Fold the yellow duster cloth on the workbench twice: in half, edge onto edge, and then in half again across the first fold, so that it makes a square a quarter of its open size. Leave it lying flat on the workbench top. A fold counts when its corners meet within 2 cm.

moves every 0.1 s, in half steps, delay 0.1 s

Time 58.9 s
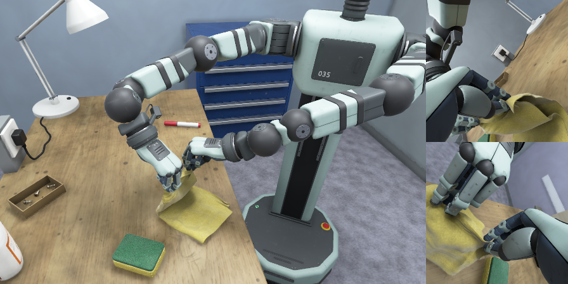C538 R479616357500600500583500444000t513532605i521542605m505542605r491536546e495563426 L490616376456589509587545481000t511468605i521460605m503460606r491464547e599569385

R553514477 L552508473497502482500e515488487
R558526475500504500500 L556520471495502478500e509488490
R551536477 L549532477495502478500e502494498
R543542483498502500500 L539540482495502480500
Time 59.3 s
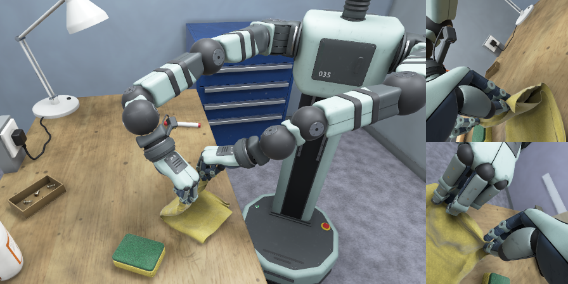C538 R490620351500600500581500442000t513532605i521542605m505542605r491536546e499564422 L500620370469595507592532479000t511468605i521461605m503460606r491464547e603567381

R535546488498502500500e517534485 L531546486495502480500
R531544492500504500500e517536485 L527544490495502482500
R524538495 L520538493497502486500
R518532497 L516532495499502490500
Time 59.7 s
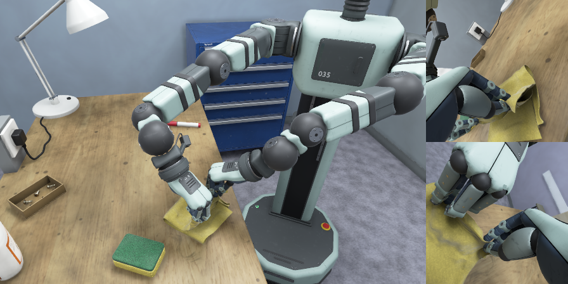C538 R496630348500600500580500440000t513532605i521542605m505542605r491536546e503570419 L506630366483598504596518476000t511468605i521461605m503460606r491464547e602567382

R512518501 L512518499
hold
hold
hold
hold
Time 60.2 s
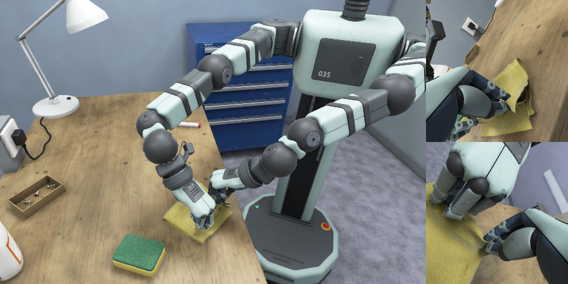C538 R497634347500600500580500440000t513532605i521542605m505542605r491536546e504572418 L507633366486599504596514476000t511468605i521461605m503460606r491464547e600569384

hold
R504496506
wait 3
R508506504 L508510498498500498500
R508516502500502500500 L510520493498500496500
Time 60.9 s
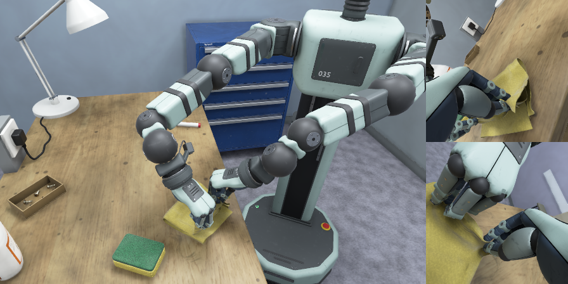C538 R497634347500600500580500440000t513532605i521542605m505542605r491536546e504572418 L507633366486599504596514476000t511468605i521461605m503460606r491464547e600569384

R508520500 L508524494498500496500
R506518500 L506522498498500496500e483520519
R506510502 L506512500e489514513
L506502502e494508508
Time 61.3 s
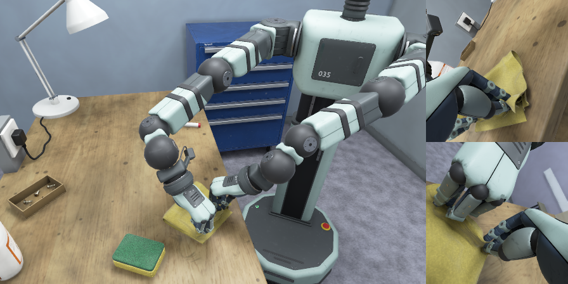C538 R497638346500600500580500440000t513532605i521542605m505542605r491536546e504575418 L508638364489599503596511476000t511468605i521461605m503460606r491464547e597572388

Le496506506
hold
Ri497493498
Rt501508497i498499500m500500499r500499502 Lt502491497i498500500m502501498r500500502
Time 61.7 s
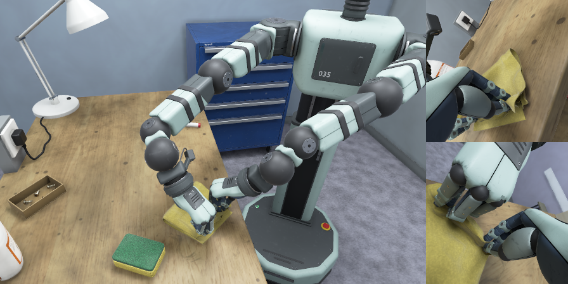C538 R497639346500600500580500439000t513532605i521542605m505542605r491536546e504575418 L508639364489599502596511475000t511468605i521461605m503460606r491464547e596573388

R506496504t500497499i500509501m500509500r500497505 L508496502t502503499i500490501m502491499r500502505
R508494504t500489499i500514500m500516500r500499506 L508494502t502511499i500483501m501483499r500502506
Rt500486500i500516500m500516500r500499507 L508494500t501514500i500484500m501483499r500501505
R508494504t500490500i499511499m500509500 L508494502i499488499m501489500r500500504
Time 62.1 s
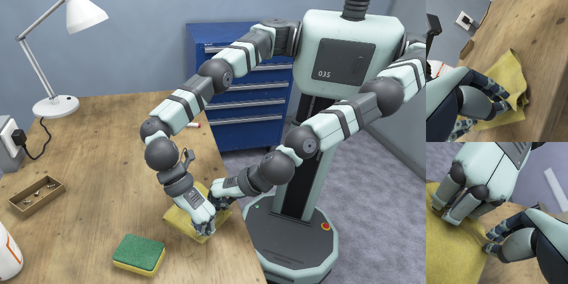C538 R498638346500600500580500440007t513530604i520549606m505550605r491534551e504575418 L508639364490599502596511475006t513470604i521452606m505451605r491466551e597572388

R508492504i499505499 L508492502t500504500i499495499m501496500
R508482502 L508482500
R508470504 L508470500
R510460505 L508460500
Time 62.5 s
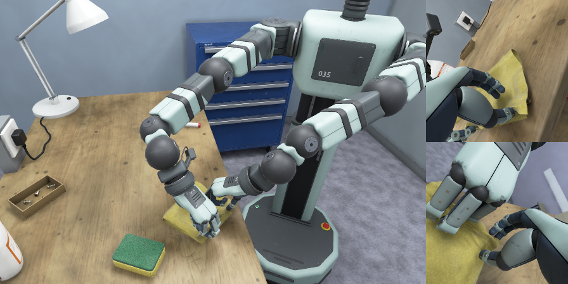C538 R498637346500600500580500439026t513520604i519559605m505559605r491534555e505574417 L509637363489599502596511475027t513480604i520441605m506441605r491466555e598571386

R510458505 L508460500
R508472504 L508474502
hold
hold
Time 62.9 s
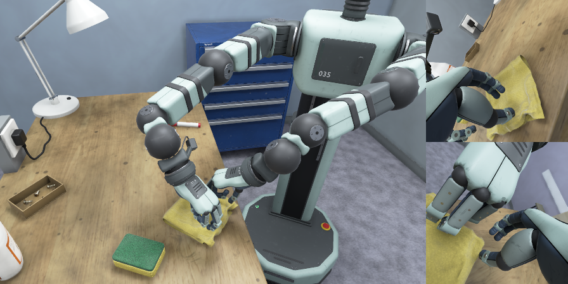C538 R499629346500600500580500440027t513520604i519559605m505559605r491534556e504569417 L509630363489599502596511476027t513480604i520441605m506441605r491466555e599565384

hold
hold
L506496502
L506496502
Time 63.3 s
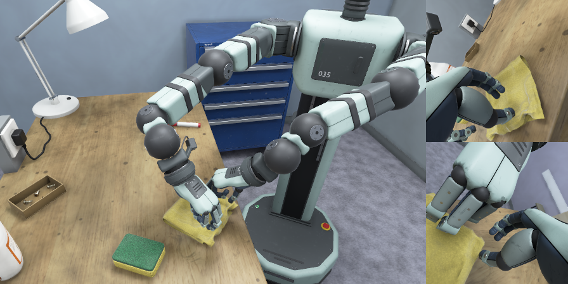C538 R499630345500600500580500440027t513520604i519559605m505559605r491534556e504569417 L509630363490599502596511475027t513480604i520441605m506441605r491466555e600565384

Re500492498
Rt500498500i500502500m500502500e498478496 Lt500501500i500499500m500499500
R504500508498510502500t500495500i500505500m500505500 L508500502502498506500t500505500i500496500m500496500
R499502518498524502500t500492500i500508500m500508500e517432491 L510504501503494514500
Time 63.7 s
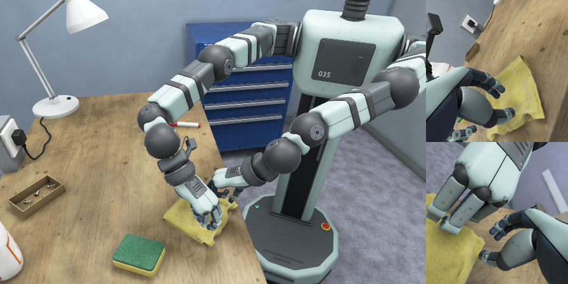C538 R499630346500600500579500439029t513519604i519560605m505560605r491534556e504566417 L509630363489599502596511476028t513480604i520441605m506440605r491466555e600565384

R495502524500532500500e520424493 L512506499505490520500
R492502526500534500500e518438497 L512504501505490520500
R490506525500534500500 L510504501503492520500
R489506523500534500500 L508504502503492520500
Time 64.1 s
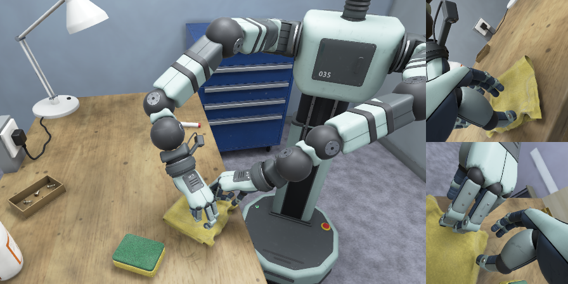C538 R497631350500600500563500422043t513512604i519567605m505567605r491534556e509550416 L511631362475597504595525482035t513485604i520437605m506437605r491466555e608567377

R489506521500534500500 L508506500503490522500
R489504521500534500500 L510506499503490522500
R491504521500534500500 L510504499503492522500
R491504523500534500500 L510504501503492520500
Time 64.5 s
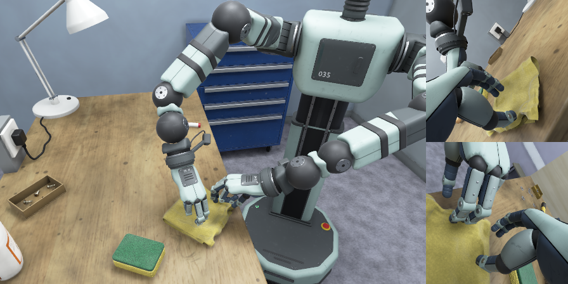C538 R493632354500600500541500409043t513511604i519567605m505567605r491534556e513541416 L511632362460592504591540490035t513485604i520437605m506437605r491466555e617573372

R491504523500534500500 L508506500503490520500
R489504521500534500500 L508506500501490522500
R489506521500534500500 L508506500501492522500
R491506521500534500500 L508506500501492522500
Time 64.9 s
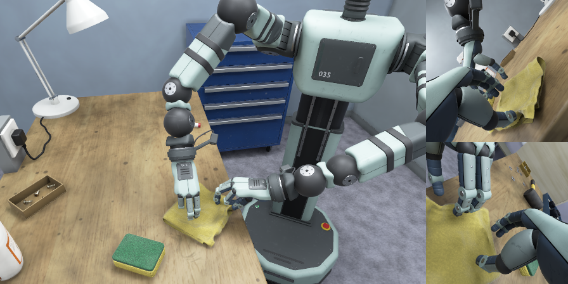C538 R491634359500600500516500401043t513511604i519567605m505567605r491534556e516536417 L512633361446584502584554497035t513485604i520437605m506437605r491466555e623580370

R491504519500534502500 L508506500501490520500
R491504519500532502500 L508506500499490520500
R493502516500522500500 L508504500499494516500
R498500508500510500500
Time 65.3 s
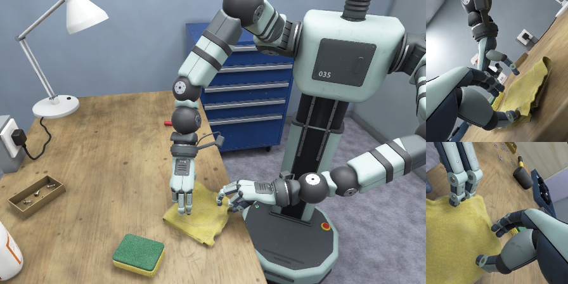C538 R488635363500600500492500400043t513511604i519567605m505567605r491534556e519532417 L513635361434575498575566502035t513485604i520437605m506437605r491466555e627587371

R502498502
hold
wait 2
R502498500 L502498502
R502500498 L500498502
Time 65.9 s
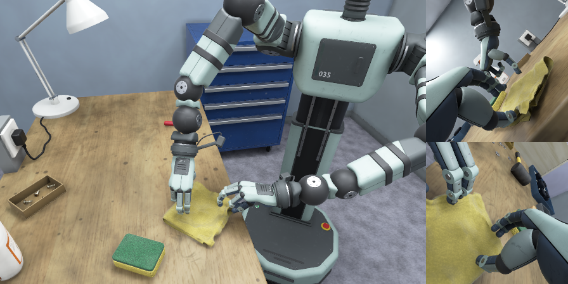C538 R488635363500600500489500401043t513511604i519567605m505567605r491534556e519532417 L513635361433574498574567502035t513485604i520437605m506437605r491466555e628589371

R502500498
hold
hold
L500496502
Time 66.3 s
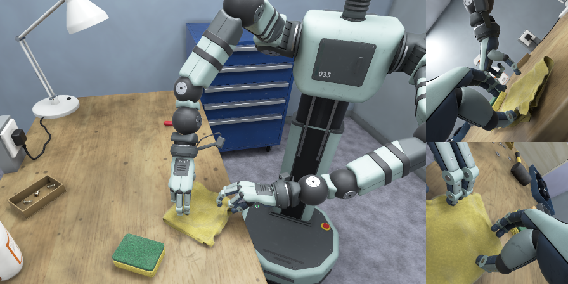C538 R488636362500600500489500401043t513511604i519567605m505567605r491534556e519532417 L512635361433574498574567502035t513485604i520437605m506437605r491466555e627589371

R502508502 L494492502
R502518502 L488492501
R502522500 L486500503
R502520500 L490510505
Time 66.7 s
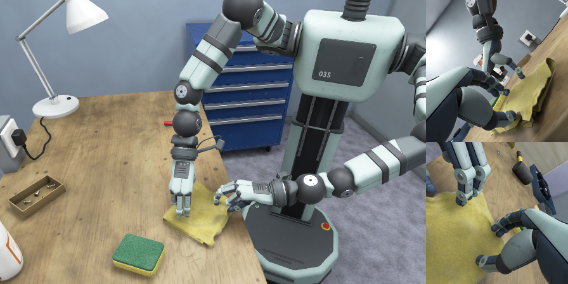C538 R488638362500600500490500401043t513511604i519567605m505567605r491534556e518534416 L510634361433574498574567502035t513485604i520437605m506437605r491466555e626589372

R502518502 L498516506
R504516502 L502518504
R504514502 L504518502
R502510502 L502516502
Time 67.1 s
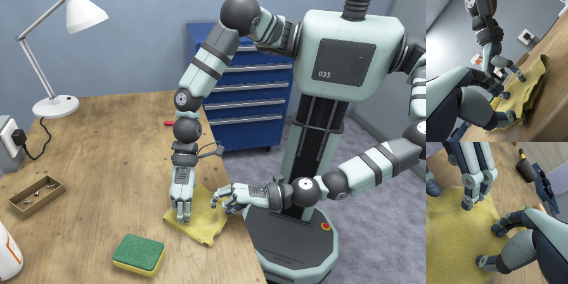C538 R488643362500600500489500401043t513511604i519567605m505567605r491534556e518537415 L509638361433574498574567502035t513485604i520437605m506437605r491466555e623591374

R502506502 L502510502
hold
Ri501500501 Lt499504501
Rt500500501 Lt499505501
Rm500501501 Lt499506501
L502504504t499507501
